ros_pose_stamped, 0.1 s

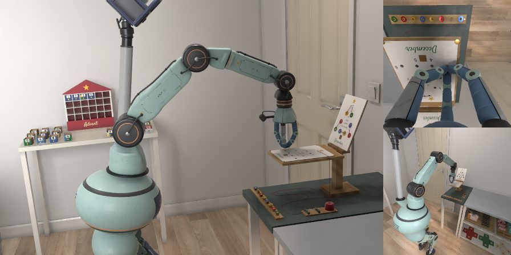R 575 17 1008, -1 0 -100, 35 94 -1, 3, tips 0 -7 147, 8 5 147, -11 6 147. Base. Camera 228 -1695 1517, -1 97 -24, 100 -1 -7
pose: {position: {x: 0.5753, y: 0.0172, z: 1.0080}, orientation: {x: -0.179, y: -0.984, z: 0.002, w: 0.004}}
gripper: {position: 0.0035}
thumb: {thumb_x: 0.0000, thumb_y: -0.0073, thumb_z: 0.1467}
index: {index_x: 0.0082, index_y: 0.0048, index_z: 0.1469}
middle: {middle_x: -0.0107, middle_y: 0.0063, middle_z: 0.1468}
base: {forward: 0.0000, left: 0.0000, turn_left: 0.000}

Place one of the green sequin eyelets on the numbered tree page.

pose: {position: {x: 0.5761, y: 0.0178, z: 1.0060}, orientation: {x: -0.179, y: -0.984, z: 0.002, w: 0.001}}
gripper: {position: 0.0002}
thumb: {thumb_x: 0.0000, thumb_y: -0.0003, thumb_z: 0.1430}
index: {index_x: -0.0009, index_y: -0.0002, index_z: 0.1422}
middle: {middle_x: -0.0026, middle_y: 0.0013, middle_z: 0.1418}
base: {forward: 0.0001, left: 0.0002, turn_left: 0.000}
